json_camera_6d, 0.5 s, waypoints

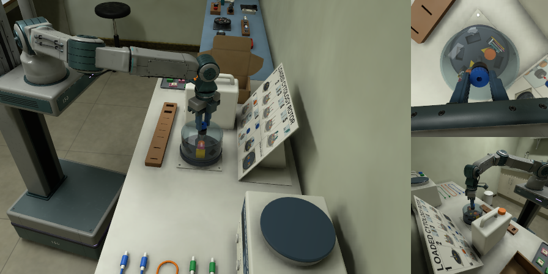R -9 -44 1146, -6 76 65, 70 -43 57, 31. Base. Camera 857, 6 -76 -65
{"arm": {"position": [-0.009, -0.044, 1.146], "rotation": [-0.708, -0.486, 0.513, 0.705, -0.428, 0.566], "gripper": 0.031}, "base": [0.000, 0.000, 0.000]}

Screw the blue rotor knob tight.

{"arm": {"position": [-0.011, -0.045, 1.147], "rotation": [0.362, -0.587, 0.724, 0.930, 0.277, -0.240], "gripper": 0.000}, "base": [0.000, 0.000, 0.000]}
